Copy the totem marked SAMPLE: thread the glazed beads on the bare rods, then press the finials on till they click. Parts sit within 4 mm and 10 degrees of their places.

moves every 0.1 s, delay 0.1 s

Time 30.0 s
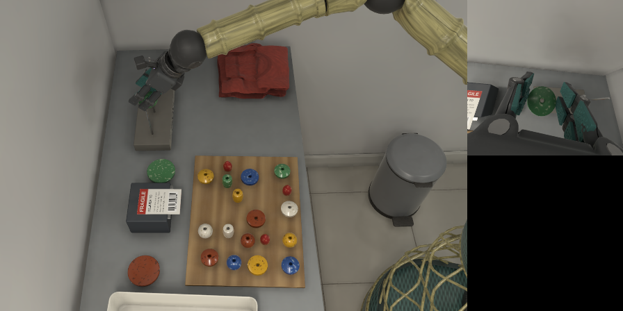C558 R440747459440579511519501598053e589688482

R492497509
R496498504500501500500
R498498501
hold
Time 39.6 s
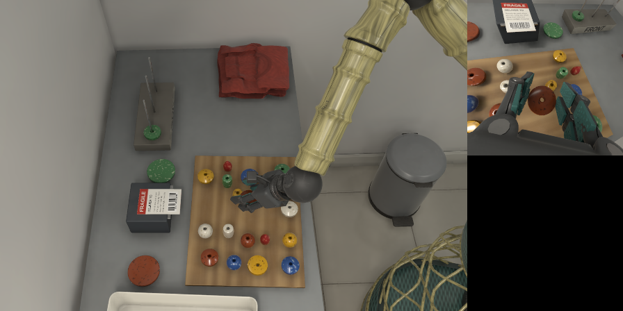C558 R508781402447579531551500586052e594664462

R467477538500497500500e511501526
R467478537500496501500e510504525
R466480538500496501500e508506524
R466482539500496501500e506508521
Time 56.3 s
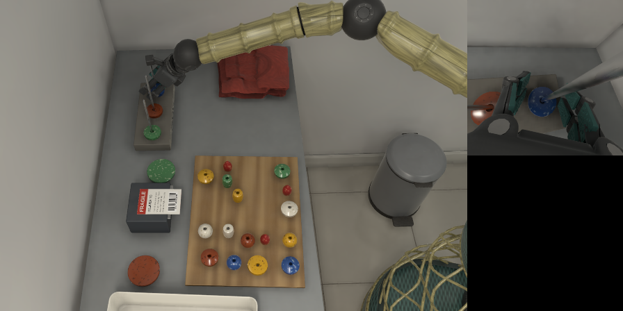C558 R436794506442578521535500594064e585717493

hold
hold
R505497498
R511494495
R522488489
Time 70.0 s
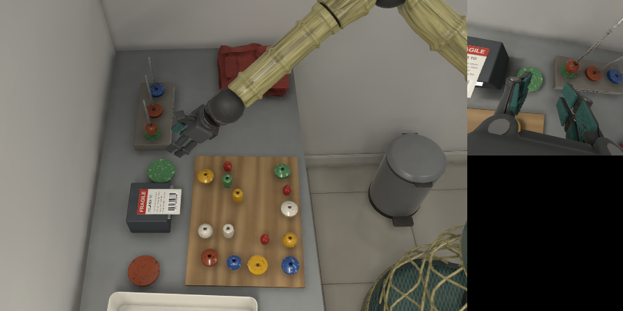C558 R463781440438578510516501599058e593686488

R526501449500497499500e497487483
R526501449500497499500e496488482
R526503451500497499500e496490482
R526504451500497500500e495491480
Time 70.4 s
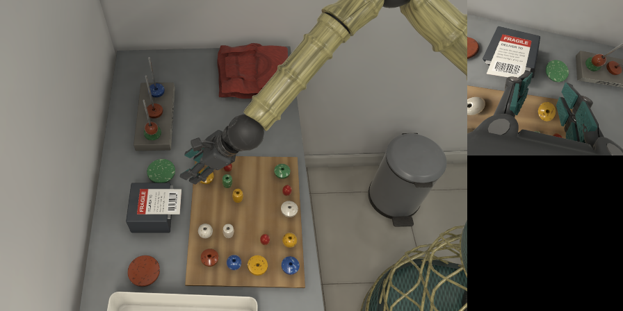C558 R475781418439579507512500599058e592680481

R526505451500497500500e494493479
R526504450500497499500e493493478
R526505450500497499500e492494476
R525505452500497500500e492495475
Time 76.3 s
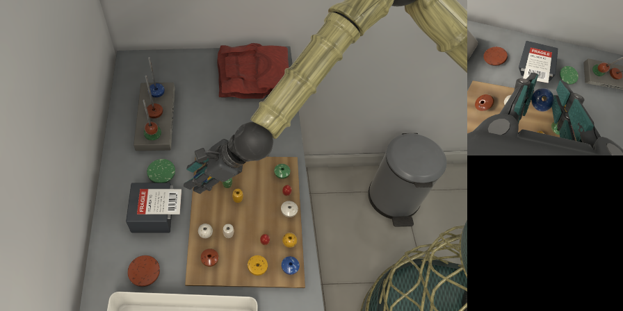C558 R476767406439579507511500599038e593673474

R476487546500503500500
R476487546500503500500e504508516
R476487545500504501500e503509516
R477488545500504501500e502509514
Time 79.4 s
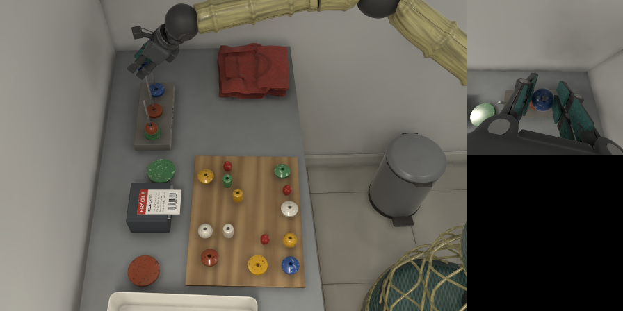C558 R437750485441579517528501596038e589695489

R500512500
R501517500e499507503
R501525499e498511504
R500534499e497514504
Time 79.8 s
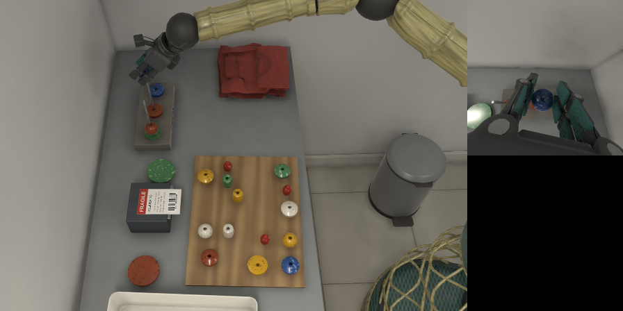C558 R437758485441579517528500596038e589698490

R500541499e496516503
R500543499e494517502
R501542499e495517502
R501541499e495516501
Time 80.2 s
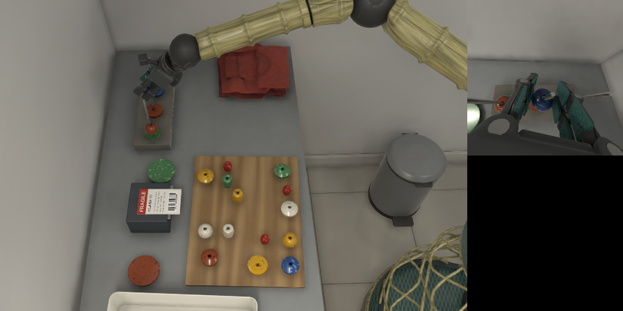C558 R436775485441579517528501596038e587704491

R501537499e495515500
R500527499e496512499
R501517499e497508499
R501507499e499504500
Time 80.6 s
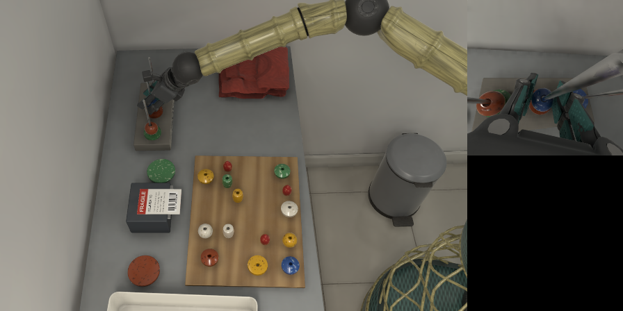C558 R436789485441579517528501596038e585710491

hold
hold
R500499499500500500511
hold
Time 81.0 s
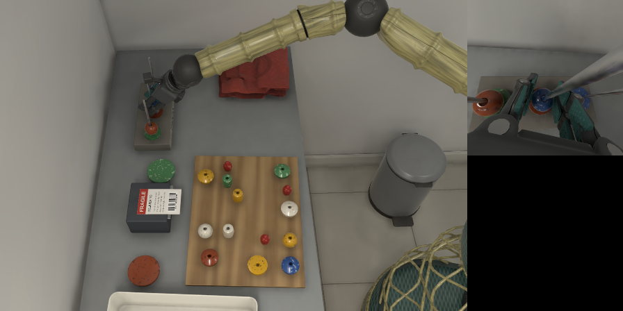C558 R437790485441579517528501596038e585712491

hold
hold
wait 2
R506497498
R513494496
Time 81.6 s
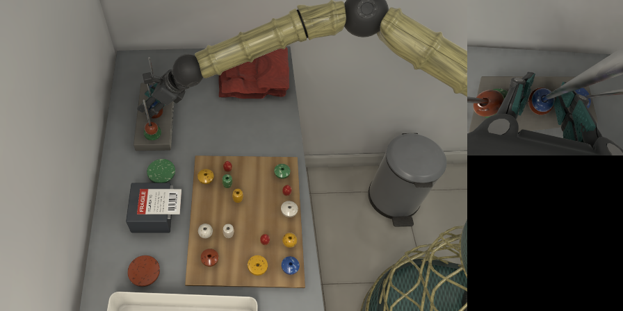C558 R437790485441579517528501596049e585712491

R526488492
R538486486500499500500e525469520
R547487482500498500500e530468523
R551492479500496499516e531470522
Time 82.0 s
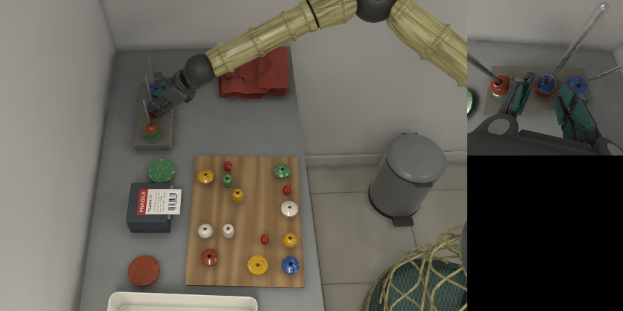C558 R447786481440578516527501596049e592702496

R550496476500495499500e530475520
R550498474500494499500e528480519
R550500474500493499500e527484518
R550501474500493499500e526486517
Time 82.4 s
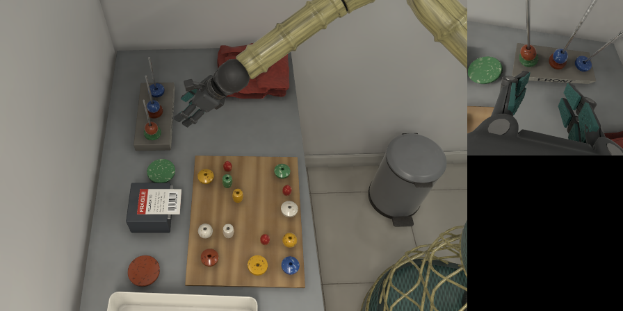C558 R471784469438578512519500598065e608688507

R550502473499493499500e524489516
R549502472499492499500e523492516
R549503472500492499500e522494515
R550503472500492499500e521496514
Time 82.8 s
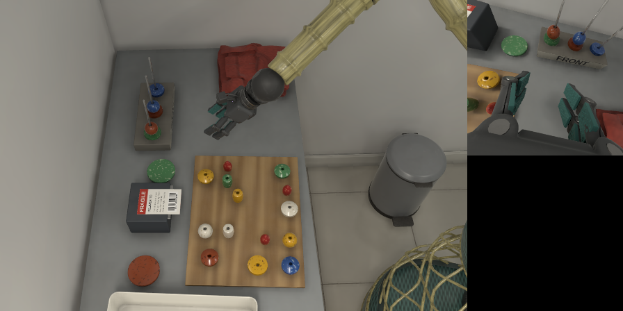C558 R490784459438578506509500600065e616685512

R550503472500493498500e520497513
R549503473500493499500
R547503473500493499500
R546502475499494499500
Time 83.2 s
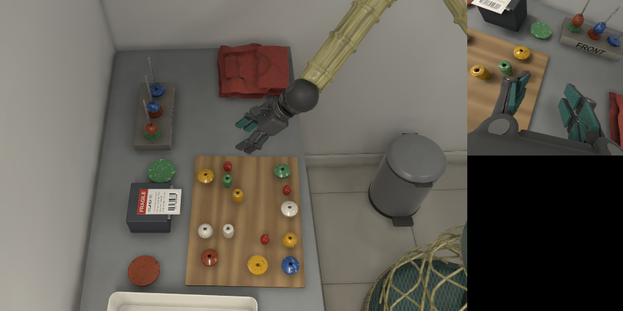C558 R512786447438578499498500600065e625683518

R542503477499495499500
R537502479500496499500
R530502482500497499500
R525502486500498499500
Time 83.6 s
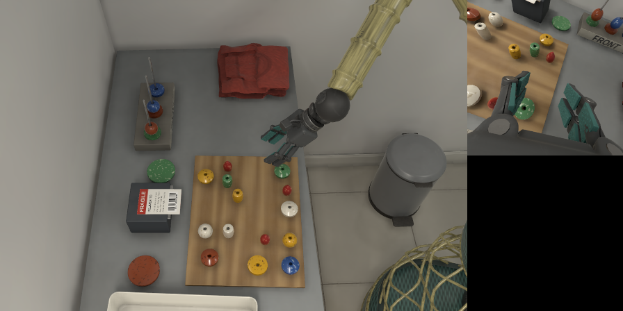C558 R530786437438578494491500600065e631683522

R519501489
R513501492
R507501495
R504500497
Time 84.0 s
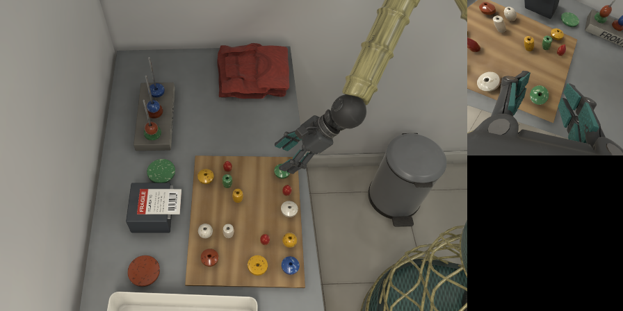C558 R538787432439579493489501599065e632683522

hold
hold
hold
hold
R497507500
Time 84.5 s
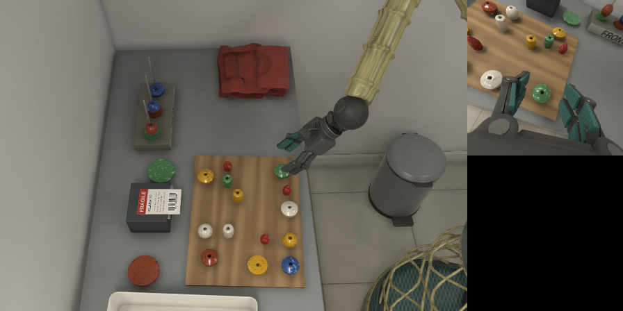C558 R540787431439579493489501599065e632683522

R493516500
R490524499
R490527498
R492523498
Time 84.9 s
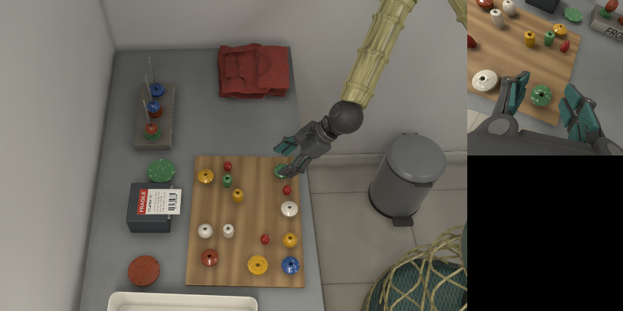C558 R537793431439579493489501599065e628686522

R495515499
R498507500
R500502500
hold
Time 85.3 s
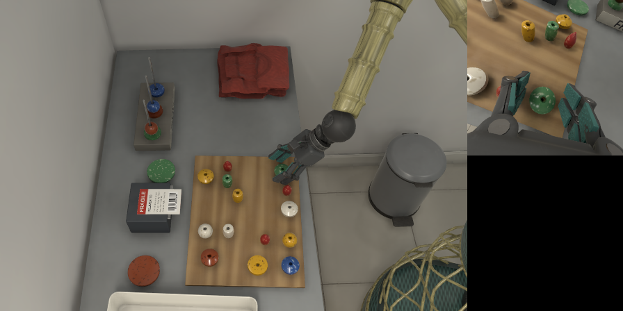C558 R534801431439579493489501599065e623691521

R500500499500500500475
hold
hold
hold
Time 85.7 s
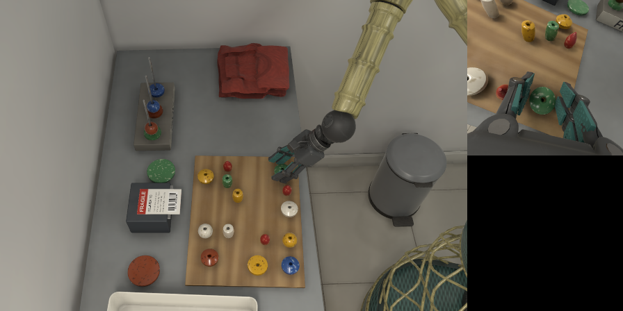C558 R534801431439579493489501599046e623691521

hold
R500500500500500500493
R500500500500500500504
hold
hold
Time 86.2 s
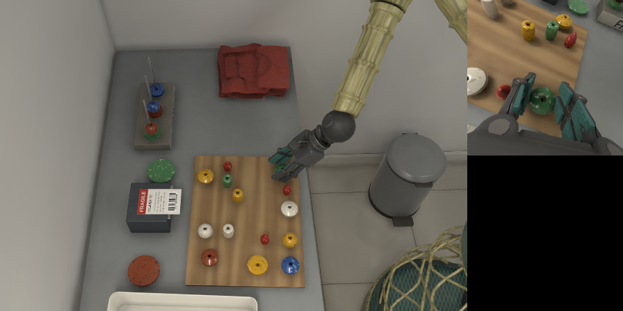C558 R534801431439579493489501599046e623691521

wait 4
R500500500
hold
hold
R500494500
R499486501
R495472503
R490460507e518477499
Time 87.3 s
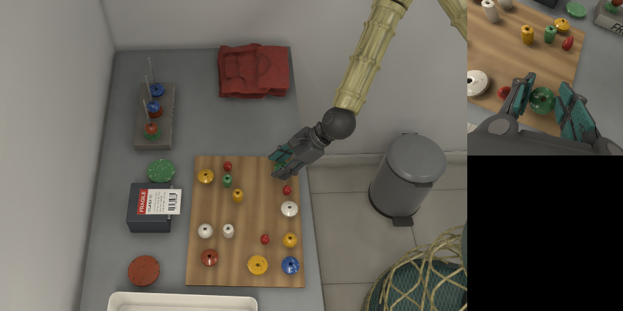C558 R533795432439579493489501599046e626687521

R480458515500502500500
R470462522500504500500
R463470527501504500500
R459475529501505500500
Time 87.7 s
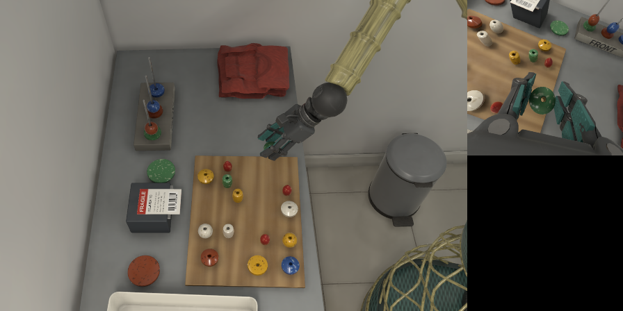C558 R524780439439579495493501600046e631680520

R459479530500506501500e497496495
R458480531500506501500e495499496
R458483532501506501500e491500494
R457484532501506501500e488501492
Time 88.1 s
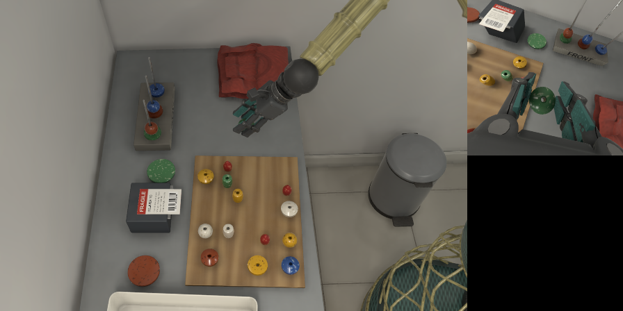C558 R505771453439579500501501600046e630677517

R457485532500507501500e486502492
R458486531500507500500e484504491
R457486532501507500500e482505490
R457487532501507501500e480507489
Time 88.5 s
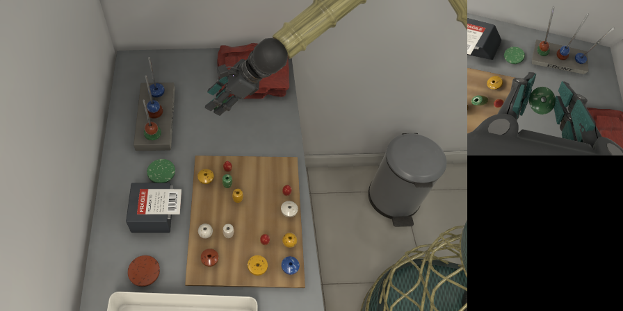C558 R487764468439579506511501599046e624678514

R457487532501506501500e479508489
R457488532500506501500e477511488
R456487532500506501500e475512486
R457488531501506501500e474514485
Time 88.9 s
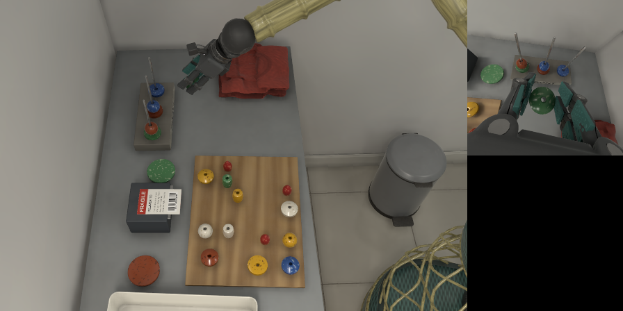C558 R468759482440579511520501598046e615682509

R458488530501506501500e473516484
R460489529501505501500e473518483
R464490527501504501500e474518483
R468492523501504501500e476518482
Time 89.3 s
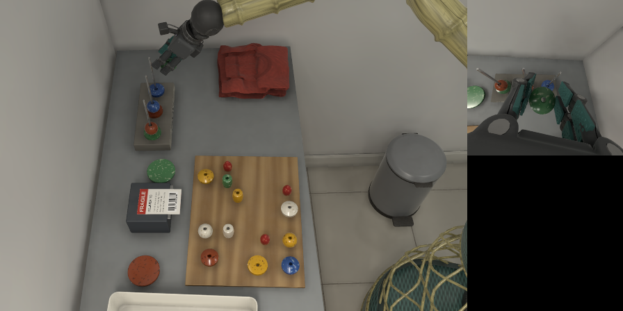C558 R450754496441579516527501596046e603689502

R473492519501503501500
R478493515501502501500
R483495511
R488497508
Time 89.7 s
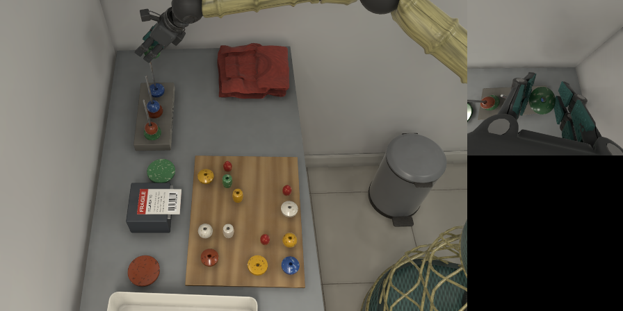C558 R439750504442579518531501595046e593697495

R494498504
R498499502
hold
hold
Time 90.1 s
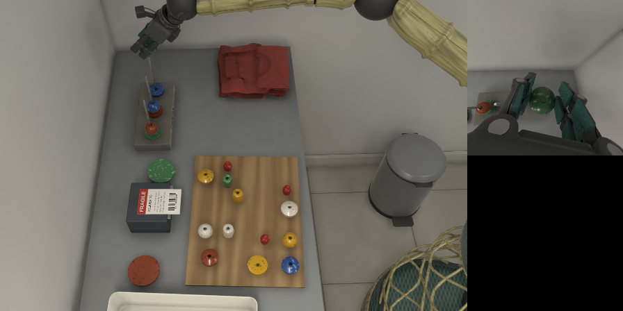C558 R436750506441579519531500595046e590699492

hold
R500506499
R500512499
R500514499
R500512500
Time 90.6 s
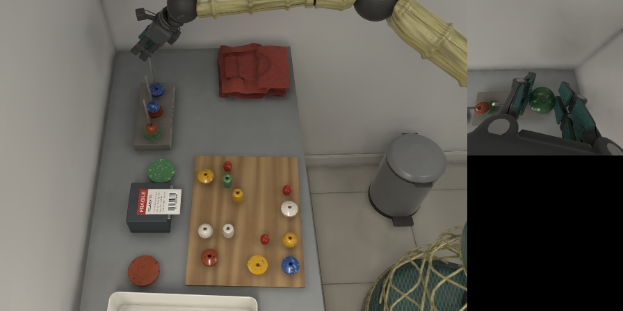C558 R436753506441579519531500595046e590700492

R501514499
R501520499e498510505
R500530499
R500538500
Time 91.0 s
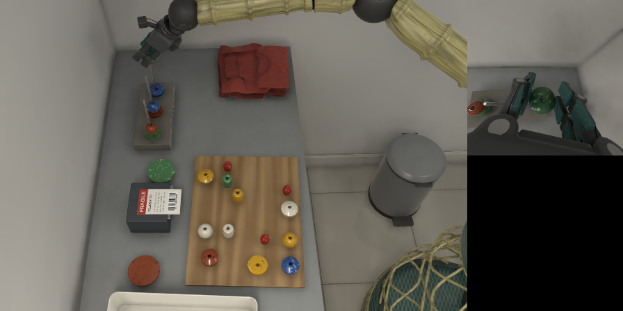C558 R436760506441579519531500595046e589703493

R500542499
R500541498
R501539499e496519503
R501534499
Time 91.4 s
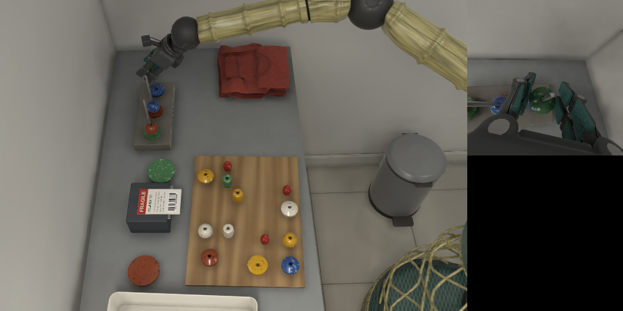C558 R436778506441579519531500595046e587709494

R501526500
R500516499
R501506499
R501501499
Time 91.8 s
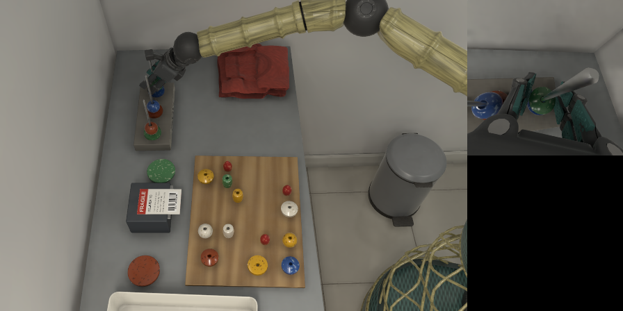C558 R436791506441579519531500595046e586715495

hold
hold
R500499500500500500511
hold
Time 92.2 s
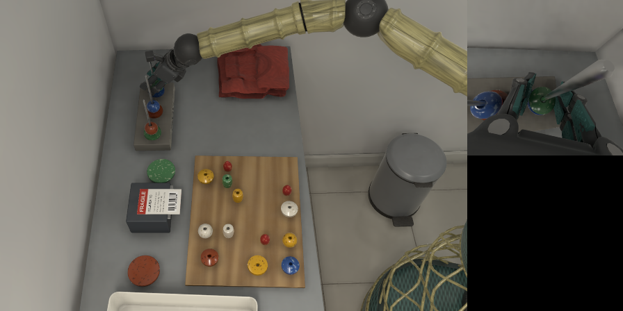C558 R436791506441579519531500595046e586715495

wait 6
R500499499
hold
hold
R505496498
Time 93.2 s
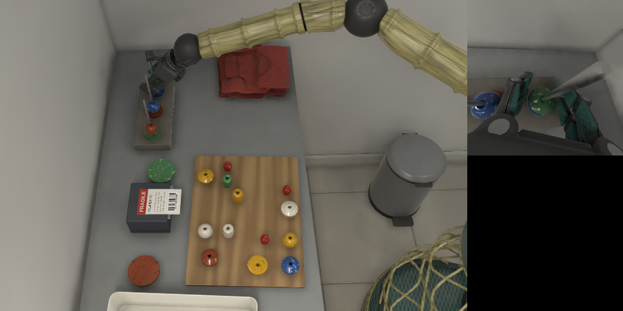C558 R436790506441579519531500595057e586715494

R512493495
R524489489
R533487481500501500500e523466515
R538487472500503500500e522463511
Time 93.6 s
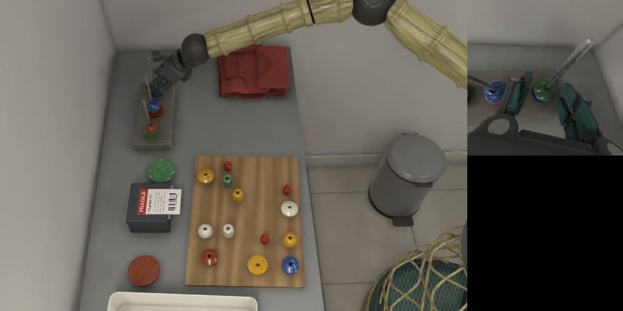C558 R445787502441578519531500595057e593704499

R538491464500504499492e518462502
R535494459500505499500e512464494
R533497456500507499500e507469488
R531499455500507499500
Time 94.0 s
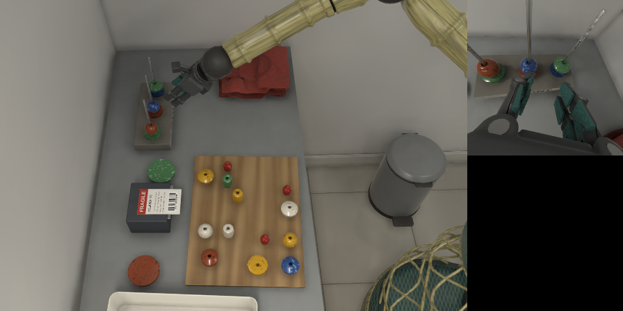C558 R459784487442578523537500593049e598692499

R529501454500507499500
R528502452499508499500e497479479
R528502452500508498500e495483479
R528502453500508499500e494484477
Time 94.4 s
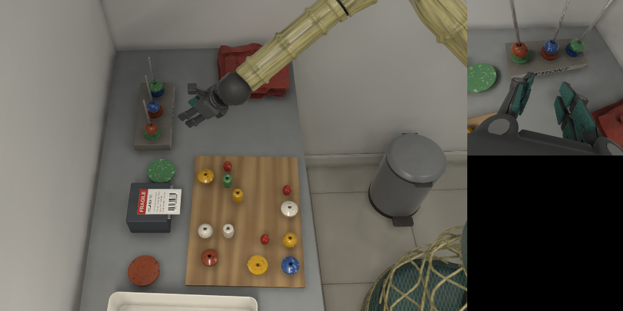C558 R471784467445578529547501588049e599681491

R527503452500508499500e493484474
R527502452500508499500e493485472
R527502452500508499500e492488472
R528502452500508499500e492489471
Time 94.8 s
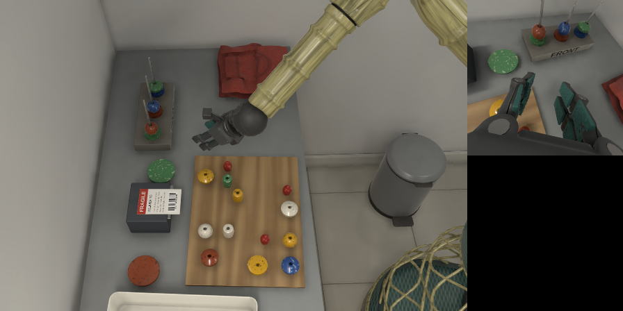C558 R485785444449578536559501581049e596672478

R528502453500508499500e492489470
R527502454500507500500e492490470
R525502456500506500500e493492471
R522502462500505499500e493494474
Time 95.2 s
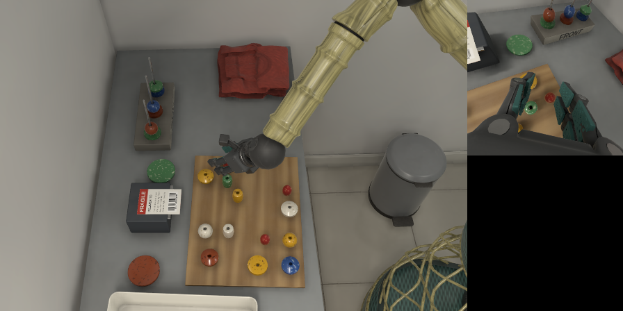C558 R495786427453578540566501575049e594668468

R519502466500504499500e494495477
R516501471e496496480
R514501477500502499500e497497484
R510500483e498498489
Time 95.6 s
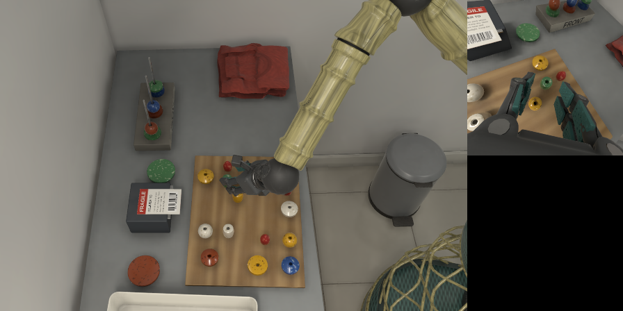C558 R503787413455579543570500572049e591666458

R507500488e498499493
R504501493
R502500496
hold
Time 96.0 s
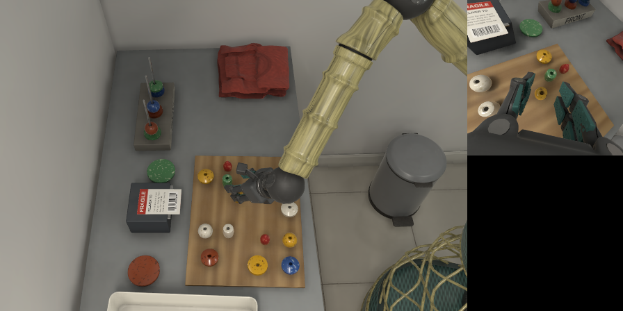C558 R506787408456579543570500571049e590665454

hold
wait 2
R498507502
R495516504
R493524506
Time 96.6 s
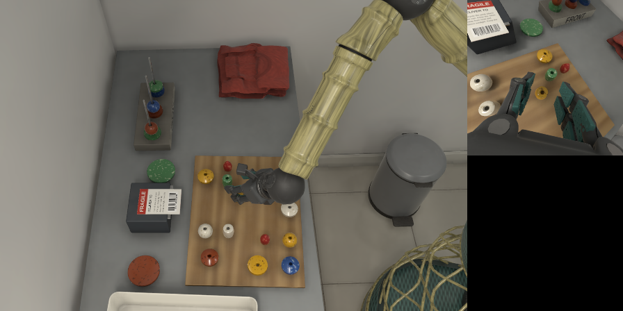C558 R505788408456579543570500571049e590666454

R493528506e488518501
R494523505e490516502
R497515504e494510501
R499506502
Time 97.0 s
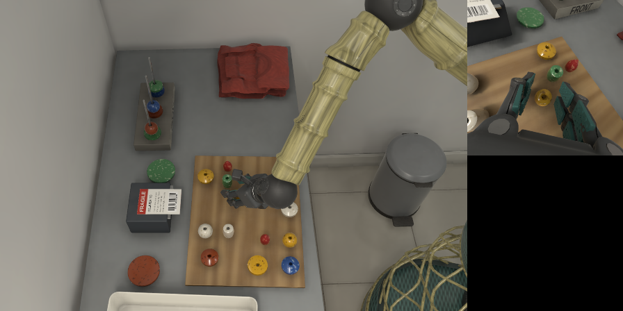C558 R502799411456579543570500571049e585673453

hold
R500500500
R500500500500500500475
hold
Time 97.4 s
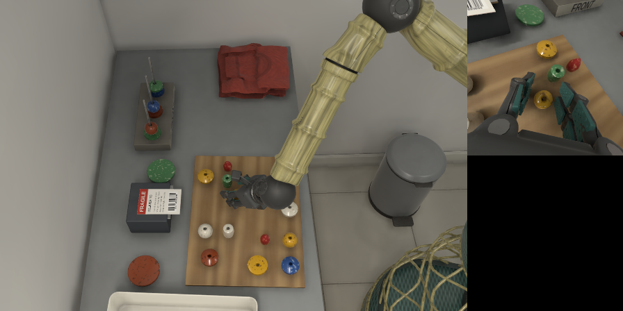C558 R502800412456579543570500571049e584674453

hold
hold
hold
hold
R500500500500500500494
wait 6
R500495500
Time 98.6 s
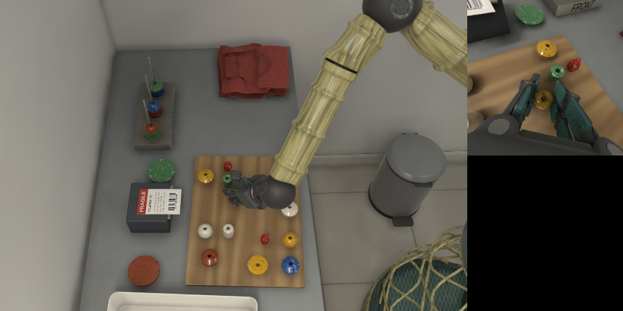C558 R502800412456579543570500571029e584674453

R499487501
R496473505
R493462510e516483514
R487460519500498500500e518485522
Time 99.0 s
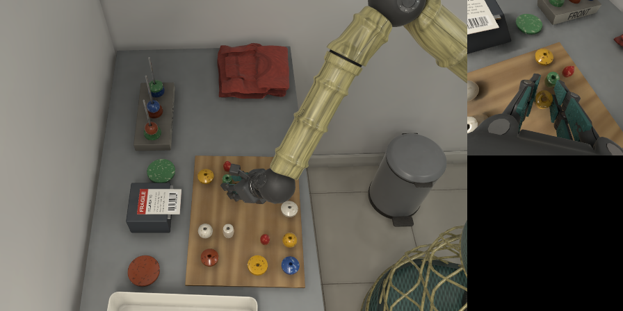C558 R501792413456579543570500571029e587670454

R480462528500496500500e518488525
R476467534500496500500e516493527
R474471537500496501500e514497527
R473474538500495501500e512500526
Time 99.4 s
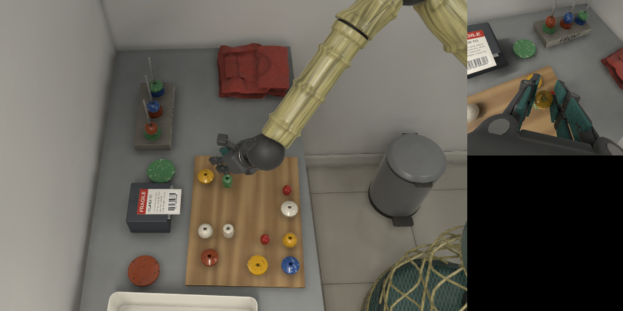C558 R492776426454579541566500575029e595665465

R472476539500494501500e511503525
R472478539500493500500e510505525
R472479540500493500500e508507524
R471479540500494501500e506509523
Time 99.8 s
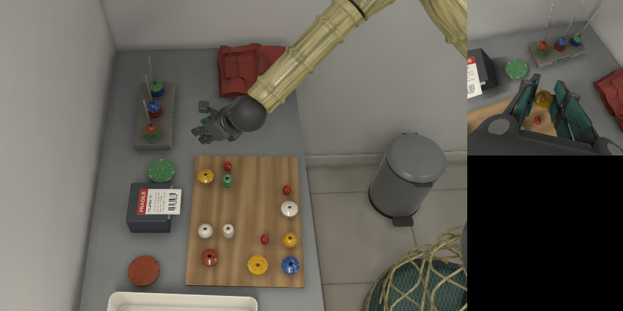C558 R480766443451579536559500581029e599667476

R471481540500494501500e504512521
R471484541500493501500e503514520
R471485542501493501500e501516519
R470486542500494501500e499517517
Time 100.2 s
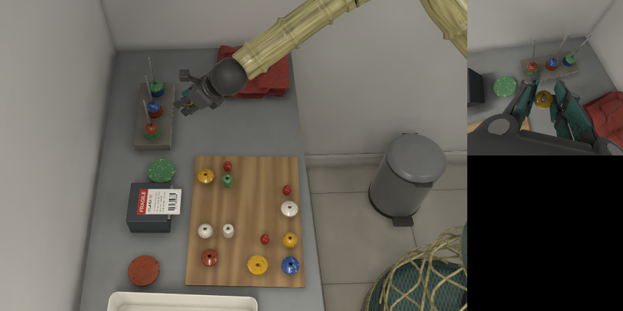C558 R466758464447579530550500587029e602673488

R470487542500494501500e496519514
R470489541500494501500e495521512
R470491541500494501500e492524510
R471492540500495501500e490524507
